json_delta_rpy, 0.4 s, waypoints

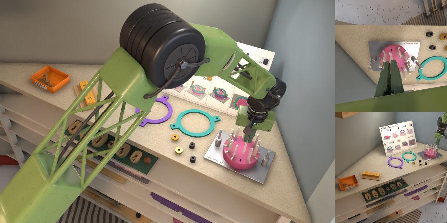R 913 -210 145, 0 0 -100, -47 88 0, 4. Camera 142 -465 1004, 56 44 -70, 66 -75 5

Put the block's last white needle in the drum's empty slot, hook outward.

{"arm": {"position": {"x": -0.7, "y": 0.2, "z": -25.4}, "rotation": {"roll": 0.0, "pitch": -0.1, "yaw": -0.2}, "grip": 0.00}}
